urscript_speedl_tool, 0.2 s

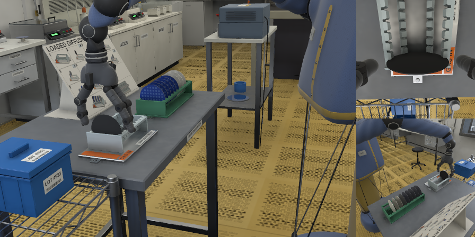R -232 409 1137, 0 100 0, 90 0 -43, 130, tips 0 -67 176, 15 68 178, -15 103 172. Base. Camera 505, -1 34 94, 100 4 0

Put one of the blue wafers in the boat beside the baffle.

speedl(in_tool([0.128, 0.003, -0.134, 0.01, -0.02, -1.19]), a=5)
rq_move(39)
set_thumb([0.000, 0.005, -0.002])
set_index([0.000, 0.000, 0.000])
set_middle([0.000, 0.000, 0.000])
set_base([0.000, 0.000, 0.00])
